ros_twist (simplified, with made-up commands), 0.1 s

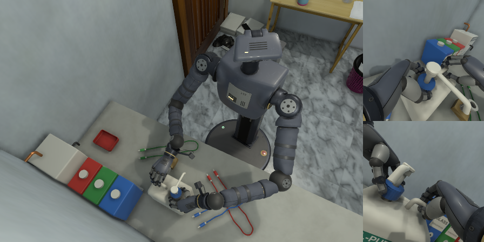R 664 -74 967, 67 11 -73, 72 13 68, 9, tips 15 33 123, 20 57 124, 3 57 125, -13 57 122, -28 55 109. L 651 21 959, -15 -75 -64, -98 20 0, 48, tips 15 -13 125, 24 -77 125, 6 -77 125, -10 -41 57, -22 -41 51. Base. Camera 750 312 2147, -31 -39 -87, -63 76 -11

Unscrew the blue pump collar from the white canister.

right_twist: {linear: {x: 0.000, y: 0.000, z: 0.000}, angular: {x: 0.00, y: 0.00, z: 0.00}}
right_gripper: {position: 0.000}
right_thumb: {thumb_x: 0.000, thumb_y: 0.000, thumb_z: 0.000}
right_index: {index_x: 0.000, index_y: 0.000, index_z: 0.000}
right_middle: {middle_x: 0.000, middle_y: 0.000, middle_z: 0.000}
right_ring: {ring_x: 0.000, ring_y: 0.000, ring_z: 0.000}
right_little: {little_x: 0.000, little_y: 0.000, little_z: 0.000}
left_twist: {linear: {x: 0.003, y: -0.003, z: 0.000}, angular: {x: 0.00, y: -0.01, z: 0.41}}
left_gripper: {position: 0.034}
left_thumb: {thumb_x: 0.007, thumb_y: -0.076, thumb_z: -0.021}
left_index: {index_x: -0.011, index_y: 0.040, index_z: -0.009}
left_middle: {middle_x: 0.000, middle_y: 0.039, middle_z: -0.009}
left_ring: {ring_x: -0.009, ring_y: -0.014, ring_z: 0.010}
left_little: {little_x: -0.003, little_y: -0.010, little_z: 0.003}
cmd_vel: {linear: {x: 0.000, y: 0.000}, angular: {z: 0.00}}
